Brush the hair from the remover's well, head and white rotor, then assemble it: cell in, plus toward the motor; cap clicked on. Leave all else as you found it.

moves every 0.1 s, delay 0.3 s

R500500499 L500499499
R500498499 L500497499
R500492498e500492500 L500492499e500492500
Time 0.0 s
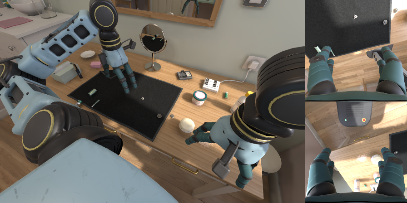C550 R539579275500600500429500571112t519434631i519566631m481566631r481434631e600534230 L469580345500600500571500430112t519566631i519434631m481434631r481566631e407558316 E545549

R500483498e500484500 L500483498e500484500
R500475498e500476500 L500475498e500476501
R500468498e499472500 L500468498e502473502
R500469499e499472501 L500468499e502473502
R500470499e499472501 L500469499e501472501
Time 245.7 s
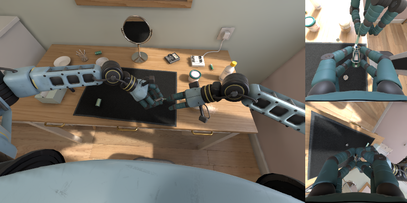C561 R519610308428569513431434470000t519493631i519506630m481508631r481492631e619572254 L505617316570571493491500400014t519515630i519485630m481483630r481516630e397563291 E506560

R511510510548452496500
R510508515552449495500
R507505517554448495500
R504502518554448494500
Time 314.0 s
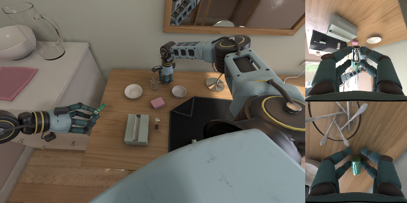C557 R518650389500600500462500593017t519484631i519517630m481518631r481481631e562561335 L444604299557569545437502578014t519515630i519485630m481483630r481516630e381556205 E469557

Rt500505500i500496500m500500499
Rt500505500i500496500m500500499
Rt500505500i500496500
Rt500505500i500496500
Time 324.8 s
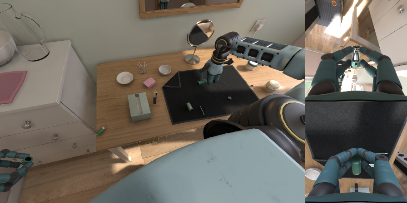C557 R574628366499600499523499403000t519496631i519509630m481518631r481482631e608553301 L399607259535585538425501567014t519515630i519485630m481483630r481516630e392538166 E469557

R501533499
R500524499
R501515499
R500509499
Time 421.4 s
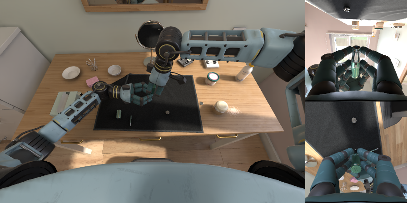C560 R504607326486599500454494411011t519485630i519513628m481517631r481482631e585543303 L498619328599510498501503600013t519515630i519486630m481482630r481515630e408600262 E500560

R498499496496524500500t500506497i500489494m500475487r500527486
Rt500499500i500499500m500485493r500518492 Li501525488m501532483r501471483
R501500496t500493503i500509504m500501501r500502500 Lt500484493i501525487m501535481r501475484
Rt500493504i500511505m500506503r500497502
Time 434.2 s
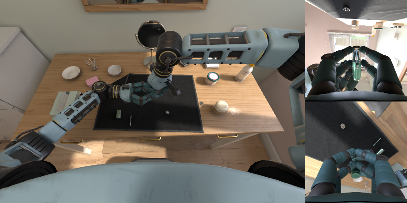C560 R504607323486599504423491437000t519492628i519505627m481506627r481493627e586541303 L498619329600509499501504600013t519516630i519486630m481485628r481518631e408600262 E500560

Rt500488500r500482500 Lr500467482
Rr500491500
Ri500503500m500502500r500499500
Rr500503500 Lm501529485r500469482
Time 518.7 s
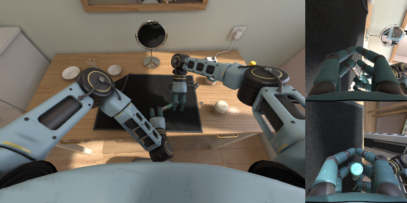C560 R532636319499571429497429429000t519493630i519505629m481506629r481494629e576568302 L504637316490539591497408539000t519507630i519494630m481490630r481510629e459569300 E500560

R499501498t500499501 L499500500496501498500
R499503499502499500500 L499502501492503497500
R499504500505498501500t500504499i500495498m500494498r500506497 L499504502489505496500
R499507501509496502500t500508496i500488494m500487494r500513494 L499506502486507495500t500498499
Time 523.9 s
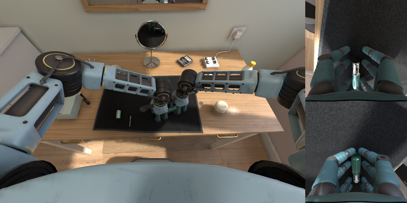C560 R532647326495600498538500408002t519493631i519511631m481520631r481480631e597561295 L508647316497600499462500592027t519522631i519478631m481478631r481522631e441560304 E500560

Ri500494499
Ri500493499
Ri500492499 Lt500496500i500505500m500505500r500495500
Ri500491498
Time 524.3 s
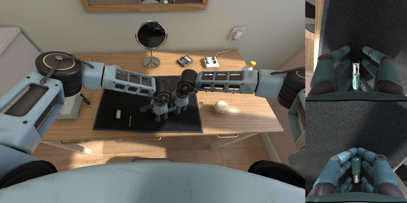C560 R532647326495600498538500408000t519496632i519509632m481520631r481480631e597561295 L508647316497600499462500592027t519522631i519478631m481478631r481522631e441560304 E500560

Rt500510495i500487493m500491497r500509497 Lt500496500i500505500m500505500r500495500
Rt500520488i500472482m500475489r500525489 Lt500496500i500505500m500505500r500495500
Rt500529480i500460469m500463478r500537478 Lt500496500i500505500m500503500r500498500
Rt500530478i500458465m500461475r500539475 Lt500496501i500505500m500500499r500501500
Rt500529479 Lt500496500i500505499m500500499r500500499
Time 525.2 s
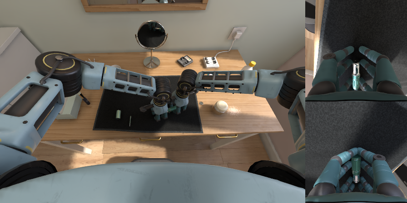C560 R532647326495600498538500408000t519498631i519507632m481516630r481484630e597561295 L508647316497600499462500592009t519513631i519488631m481482631r481518631e441560304 E500560

Lt500498499i500503498m500504499r500496499
Lt500494496i500510495m500511496r500489496
Lm500512496r500488496
Lt500499499i500503499m500504499r500496499
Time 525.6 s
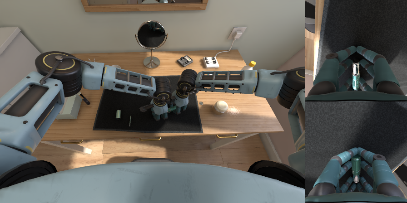C560 R532647326495600498538500408000t519498631i519507632m481516630r481484630e597561295 L508647316497600499462500592000t519507631i519493631m481482631r481518631e441560304 E500560

Li500502499
hold
hold
hold
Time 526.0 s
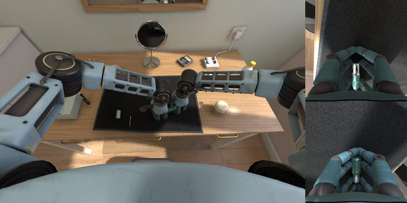C560 R532647326495600498538500408000t519498631i519507632m481516630r481484630e597561295 L508647316497600499462500592000t519507630i519494630m481483631r481517630e441560304 E500560

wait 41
R499497499 L499497499
R499495499 L499495499
R500492499 L499492499
R500491499 L500491499
R500491499 L500491499
hold
R499496499 L499496499
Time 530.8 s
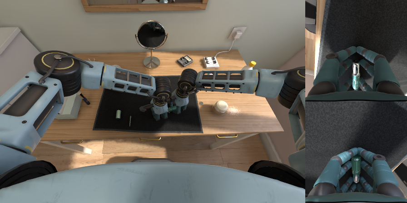C560 R532646326495600498538500408000t519498631i519507632m481516630r481484630e597560295 L508646316497600499462500592000t519507630i519494630m481483631r481517631e441559304 E500560

hold
Rt500526481i500461469m500465478r500535478
Rt500520487i500469478m500472486r500528486
Rt500514492i500477486m500481492r500519492
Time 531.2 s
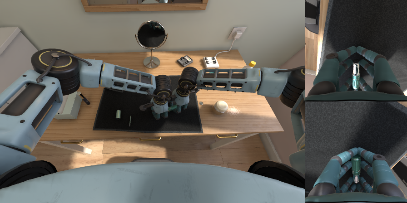C560 R532644326495600498538500408000t519498631i519507632m481516630r481484630e598560295 L508644316497600499462500592000t519507630i519494630m481483631r481517631e440558304 E500560

Rt500507496i500487493m500490497r500510497
Rt500502498i500495497m500498499r500502499
Rt500502498i500495497m500497499r500503499
Rt500502498i500495497
hold
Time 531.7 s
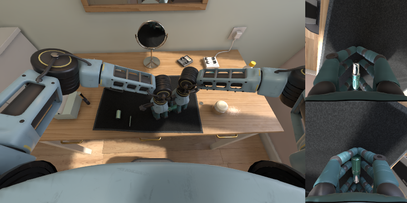C560 R532644326495600498538500408000t519497631i519508632m481517631r481483631e598560295 L508644316497600499462500592000t519507630i519494630m481483631r481517631e440558304 E500560

hold
hold
Rt500502499i500496498
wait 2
L500500499504500501500
L500500498510500503500
L500499497515500505500
L501499496518500507500
L501500496519500507500e523491500
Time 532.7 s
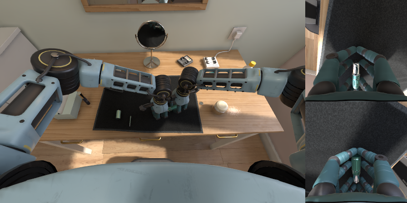C560 R532644326495600498538500408000t519496631i519509631m481518631r481482631e598560295 L508644316496600500462499592000t519507630i519494630m481483631r481517631e440558304 E500560

L501500497519499507500r500496499e526493499
L500500497515499506500
Ri500496498
L499499499
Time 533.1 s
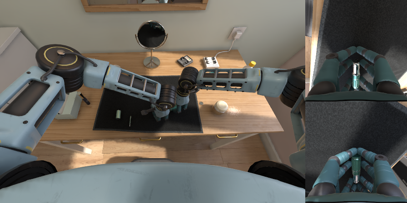C560 R532644326495600498538500408000t519496631i519509631m481518631r481482631e598559295 L508644316488597521463476590000t519507630i519494630m481484631r481517631e448555305 E500560

hold
hold
hold
hold
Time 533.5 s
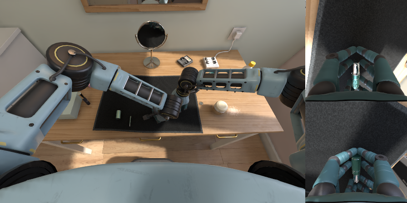C560 R532644326495600498538500408000t519496631i519509631m481518631r481482631e597560295 L508644316484594530463466586000t519507630i519494630m481484631r481517631e451554305 E500560

hold
Rt500501499
hold
hold
Rt500502499i500497498
hold
hold
hold
hold
hold
hold
hold
hold
Ri500496499
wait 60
Lt500502500i500499499m500502499r500498499
Lt500509501i500491501m500498500r500501500
Lt500512501i500487501m500496500r500503500
Lt500511500i500488501m500496500r500503500
Lt500506500
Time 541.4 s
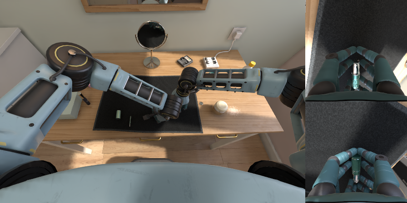C560 R532644326495600498538500408000t519496630i519509631m481518631r481482631e598560295 L508644316484594530463466586000t519508630i519493630m481484631r481517631e451555305 E500560

Rt500512494i500481490m500481493r500519493
Rt500522486i500467477m500467482r500533482
Rt500527481i500462469m500461474r500539474
Ri500462469
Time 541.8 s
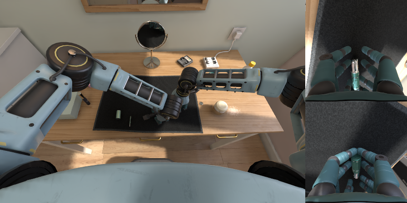C560 R532644326495600498538500408000t519496630i519508630m481518631r481482631e598560295 L508644316484594530463466586023t519520631i519481631m481480631r481520631e451554305 E500560

Rt500526483i500461470m500462475r500538475
Rt500526483i500461469
Rt500527483i500460469
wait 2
Ri500459468
Rt500527482i500458468 L499500499t500495500i500505500m500504500r500495500
Rt500527481
Ri500458467 Lt500495500i500505500
Lt500495500i500505500m500504500r500495500
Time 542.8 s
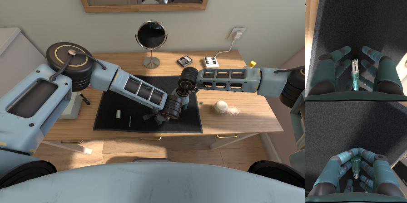C560 R532644326495600498538500408000t519499630i519508631m481516630r481484630e598560295 L508644316484594530463466586024t519520631i519480631m481479631r481520631e451554305 E500560

L499500499t500495500i500505500m500504500r500495500
Lt500495500i500505500m500504500r500495500
Lt500495500i500505500m500499500r500495500
Lt500495500i500505500r500495500
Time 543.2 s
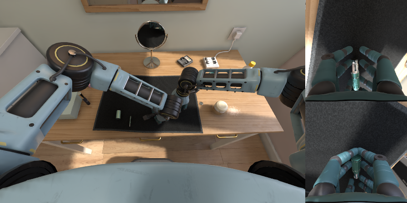C560 R532644326495600498538500408000t519499630i519508632m481516630r481484630e598560295 L508644315484594530463466586013t519514631i519485631m481483631r481515631e451555305 E500560

Lt500495500i500505500m500499500r500495500
Lt500496500i500505500r500495500
Lt500498499i500503498m500503499r500497499
Lt500497498i500505497m500505498r500497498
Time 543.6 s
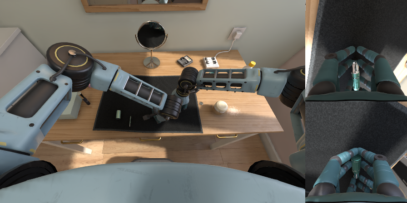C560 R532644326495600498538500408000t519499630i519508632m481516630r481484630e597560295 L508644315484594530463466586001t519508631i519491631m481484631r481509631e451555305 E500560

Lr500497498
Lt500496499i500506498m500505499r500496499
Lr500497499
Lm500503500
hold
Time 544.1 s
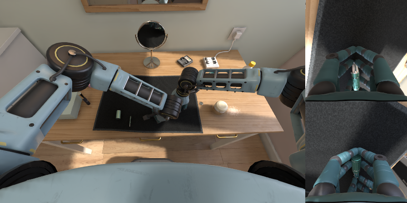C560 R532644326495600498538500408000t519499630i519508632m481516630r481484630e598560295 L508644315484594530463466586000t519506631i519493631m481487630r481505630e451555305 E500560

hold
Lt500497498
hold
Lt500498498i500505497
Li500505498
hold
Li500504498
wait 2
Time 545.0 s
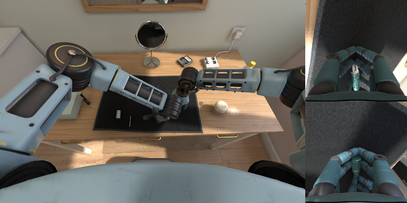C560 R532644326495600498538500408000t519499630i519508632m481516630r481484630e597560295 L508644315484594530463466586000t519506630i519493631m481488630r481504630e451555305 E500560

Lt500499500i500502499m500501500r500500499
Lt500507501i500494500m500497500r500507501
Lt500515501i500486501m500491501r500515502
Lt500516500i500484500m500490501r500517501
Li500488500m500490501
Li500494500m500495500
Lt500501500m500498500
hold
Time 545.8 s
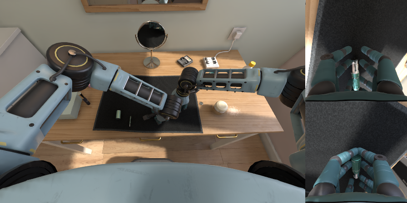C560 R532644326495600498538500408000t519499630i519508632m481516630r481484630e598560295 L508644316484594530463466586024t519521631i519480631m481480631r481518631e451555305 E500560

Lt500499500i500501500
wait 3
L499499500497501499500
L499499501491501497500
L499500502486501495500
L499500503482501494500
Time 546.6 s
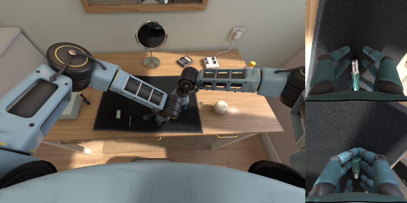C560 R532644326495600498538500408000t519499630i519508632m481516630r481484630e597560295 L508644315484594530463466587028t519523631i519478631m481477631r481522631e450555305 E500560

L499500503481501493500
L499500503481501493500
L499502501485500494500
L499505500490500497500
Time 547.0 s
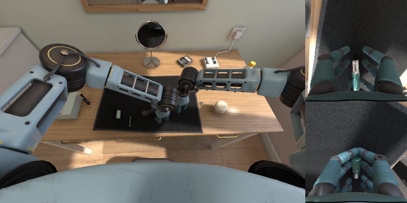C560 R532644326495600498538500408000t519499630i519508632m481516630r481484630e598560295 L508644316490599512463485592028t519523631i519478631m481477631r481522631e445556305 E500560

L499508499
L500508500
L500507499
hold
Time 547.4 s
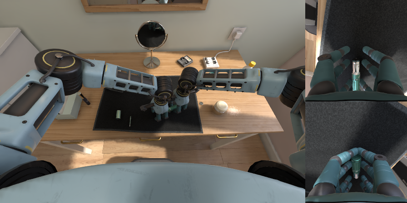C560 R532644326495600498538500408000t519499630i519508632m481516630r481484630e598560295 L508646316495600498463500593028t519523631i519478631m481477631r481522631e442559304 E500560

hold
hold
hold
Lt500495500i500505500m500505500r500496500
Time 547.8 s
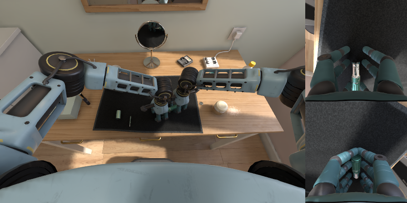C560 R532644326495600498538500408000t519499630i519508632m481516630r481484630e598560295 L508648316495600498463500593028t519523631i519478631m481477631r481522631e443560304 E500560

L499499499
Lt500495500i500505500m500505500r500496500
Lt500495500i500505500m500505500r500496500
Lt500495500i500505500m500505500r500496500
Lt500495500i500505500m500502500r500496500
Lt500495500i500505500m500500499r500501500
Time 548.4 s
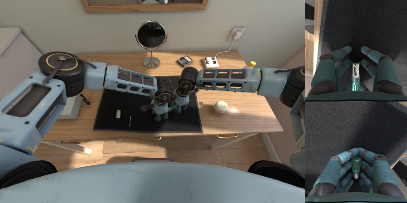C560 R532644326495600498538500408000t519499630i519508632m481516630r481484630e598560295 L508648316495600498463500593019t519518631i519482631m481481631r481519631e443560304 E500560

Lt500495500i500505500m500500499r500501500
Lt500495500i500505500
Lt500495500i500505500
Lt500495500i500505500
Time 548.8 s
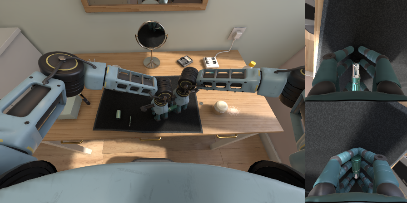C560 R532644326495600498538500408000t519499630i519508632m481516630r481484630e598560295 L508648316495600498463500593007t519512631i519488631m481482632r481517631e443560304 E500560

Lt500495500i500505500
Lt500494500i500506499m500500501
Lt500496499m500501500r500499500
Lt500493496i500511495m500508497r500491497
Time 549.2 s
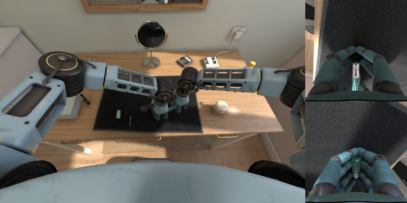C560 R532644326495600498538500408000t519499630i519508632m481516630r481484630e598560295 L508648316495600498463500593000t519506631i519492632m481482631r481518631e443560304 E500560

Lt500487493i500520489m500518493r500482493
Lt500482489i500528483m500526488r500474488
Lt500482489i500529482m500526488r500475488
Lt500482490r500475488
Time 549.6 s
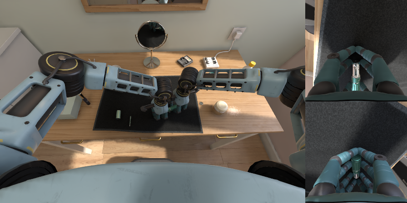C560 R532644326495600498538500408000t519499630i519508632m481516630r481484630e598560295 L508648316495600498463500593000t519504632i519493633m481483631r481517631e443560304 E500560

hold
Lm500524488
Lt500485492i500525486m500521491r500479491
Lt500492496i500515492m500511496r500488496
Ri500459467 Lt500498498i500507497m500504499r500496499
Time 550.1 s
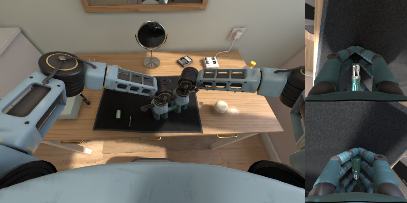C560 R532644326495600498538500408000t519499630i519508632m481516630r481484630e598560295 L508648316495600498463500593000t519503631i519493632m481485630r481514630e443560304 E500560

Rt500522486i500465475m500468482r500532482 Lt500491495i500516492m500513495r500487495
Rt500516491i500473483m500476489r500524489 Lt500484491i500525485m500522489r500478489
Rt500509494i500482490m500485494r500515494 Lt500482490i500528482m500526487r500474487
Rt500503498i500492496m500495498r500505498 Lm500525488
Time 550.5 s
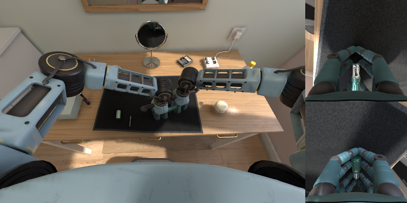C560 R532644326495600498538500408000t519499630i519508632m481516630r481484630e598560295 L508648316495600498463500593000t519505631i519493632m481484631r481515631e443560304 E500560

Rt500501499i500495497m500497499r500503499 Li500527483r500476488
Rt500501499m500497499r500503499
Ri500495498 L499499499t500482491i500528483
L498497499t500485492i500524486m500521490r500479490
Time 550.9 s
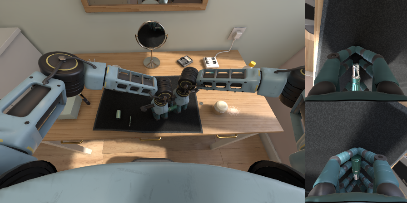C560 R532644326495600498538500408000t519497630i519509631m481518631r481482631e598560295 L508648316495600498463500593000t519504631i519494632m481485630r481514630e443560304 E500560

L498495499t500492496i500514493m500511496r500489496
L498492498t500498499i500506497m500503499r500497499
L498491498i500506497m500504499r500496499
Ri500496498 L499491498i500506497
Rt500502499 L499492499i500506497
